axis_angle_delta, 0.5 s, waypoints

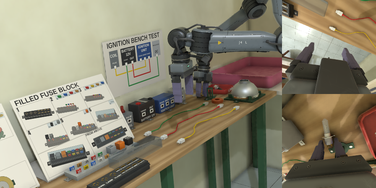R 498 -276 24, 8 18 -98, -48 -86 -20, 34. L 337 318 196, 0 0 -100, 0 -100 0, 94. Base. Camera -175 1475 547, 50 -83 -25, -87 -49 -11

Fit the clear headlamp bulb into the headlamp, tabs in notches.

right position: 0.0 -0.1 -0.1; rotation: -0.75 -0.21 -0.63 0.1; gripper: 0.3
left position: 0.0 0.0 0.0
base: 0.0 0.0 0.0
